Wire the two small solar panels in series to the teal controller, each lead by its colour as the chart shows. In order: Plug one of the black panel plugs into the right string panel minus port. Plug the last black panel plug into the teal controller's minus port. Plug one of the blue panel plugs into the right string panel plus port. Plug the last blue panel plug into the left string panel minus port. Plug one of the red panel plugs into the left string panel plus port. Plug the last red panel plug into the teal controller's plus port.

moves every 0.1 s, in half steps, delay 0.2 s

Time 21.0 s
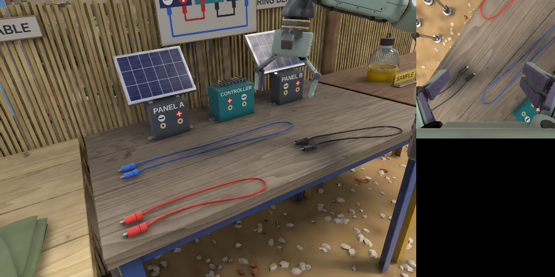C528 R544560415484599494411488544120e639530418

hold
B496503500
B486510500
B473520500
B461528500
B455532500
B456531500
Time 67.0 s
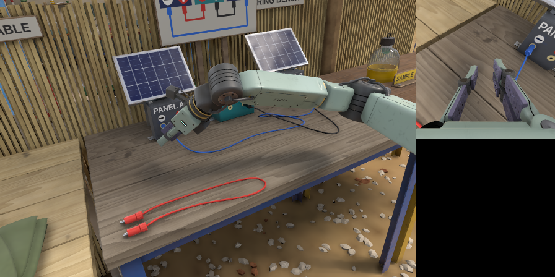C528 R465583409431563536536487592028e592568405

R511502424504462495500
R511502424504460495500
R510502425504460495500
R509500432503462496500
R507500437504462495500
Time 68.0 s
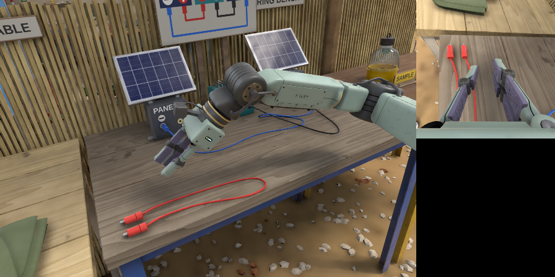C528 R469584375426567492470478593028e597569404

R483532468504482498500
R485522485502490499500
hold
hold
hold
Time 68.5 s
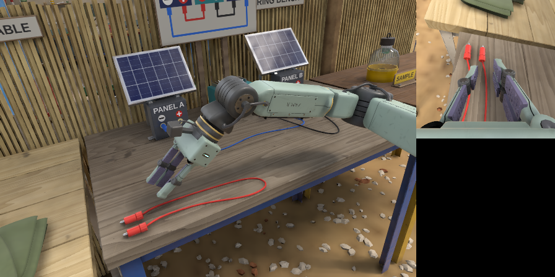C528 R466590367429569484457477587028e593572405

R481514490499502498500
R462526480497504499500
R451538472497506499500
R451542476500508500500
R462540484
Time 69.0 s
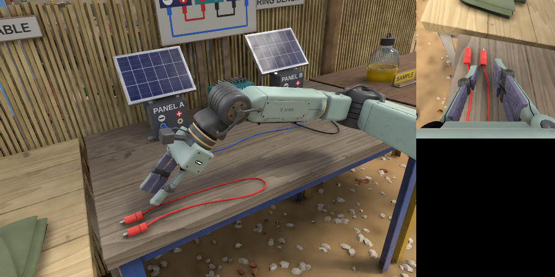C528 R460595364429569484459478589028e586573404

R474536494
R488522499
hold
hold
R500500500500500500472
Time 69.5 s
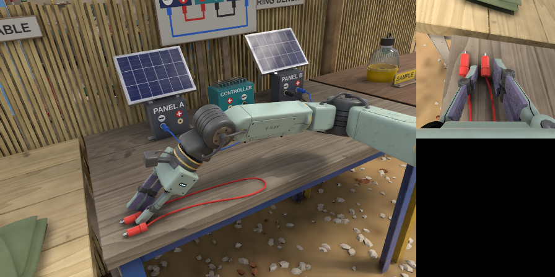C528 R454602362429569486461478589028e580576404

hold
hold
hold
hold
hold
hold
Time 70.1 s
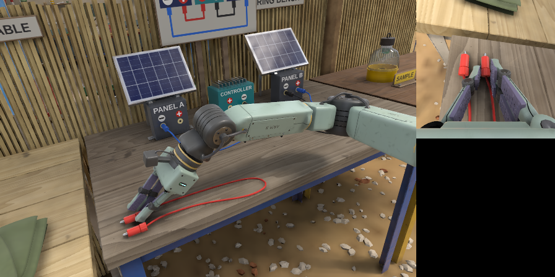C528 R454602362429569487461477589017e580576404

hold
hold
hold
R504474500497508499500
R509448504496518500500
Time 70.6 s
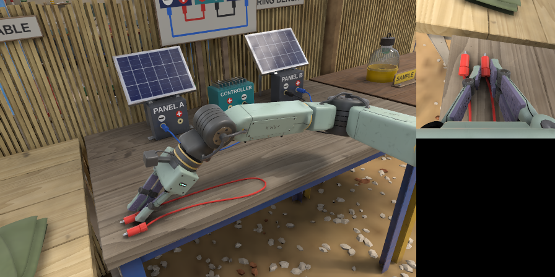C528 R454602362429569487461477589017e580576404

R513444520496526502500
R515462537496532502500
R519478556495534503500
R521486568495536503500
R522492579495536503500
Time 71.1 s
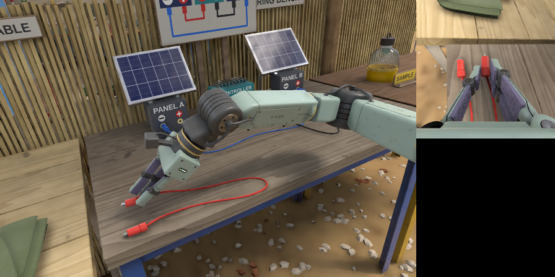C528 R457592367427568499480480596017e583571404

R523494581495538503500
R524494583495538503500
R525492582496538502500
R526492583496538502500
R525492584495538503500
